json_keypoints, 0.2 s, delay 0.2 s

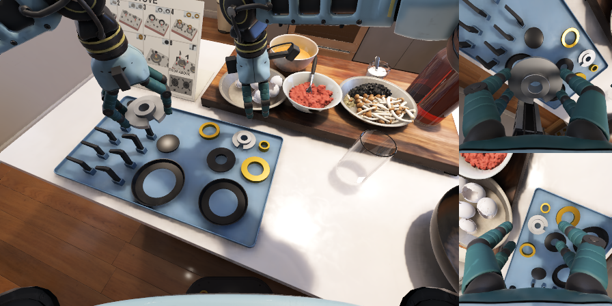R 528 -62 172, 6 -17 -98, -100 -3 -6, 69, tips 19 -42 131, 19 43 132, -19 42 132, -19 -42 132. L 449 176 215, 7 -7 -100, 36 -93 9, 70, tips 19 43 131, 19 -43 131, -19 -44 131, -19 42 131. Base. Head 0 55. Camera 126 2 521, 57 0 -82, 0 -100 0
{"right": {"points": [520.9, -42.0, 290.2, 572.4, -61.0, 174.5, 483.8, -63.6, 169.6], "thumb": [18.6, -42.4, 131.2], "index": [18.6, 42.5, 131.6], "middle": [-18.6, 42.4, 131.6], "ring": [-18.6, -42.4, 131.6]}, "left": {"points": [440.7, 184.2, 334.2, 464.8, 134.3, 218.6, 432.7, 218.2, 210.8], "thumb": [19.0, 43.2, 131.0], "index": [18.6, -43.2, 130.9], "middle": [-18.6, -44.0, 130.8], "ring": [-18.6, 42.2, 131.2]}, "base": [0.0, 0.0, 0.000], "head": [0.001, 0.960]}

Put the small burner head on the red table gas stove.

{"right": {"points": [521.0, -41.7, 226.8, 560.3, -15.2, 107.9, 495.5, -76.2, 106.2], "thumb": [18.6, -42.6, 131.2], "index": [18.6, 42.8, 131.6], "middle": [-18.6, 42.8, 131.6], "ring": [-18.6, -42.8, 131.6]}, "left": {"points": [413.4, 176.8, 320.5, 417.0, 135.3, 201.8, 413.3, 210.8, 199.4], "thumb": [18.6, 21.0, 128.2], "index": [18.6, -6.9, 123.8], "middle": [-18.6, -6.7, 123.7], "ring": [-18.6, 7.4, 124.1]}, "base": [0.1, 0.1, 0.000]}
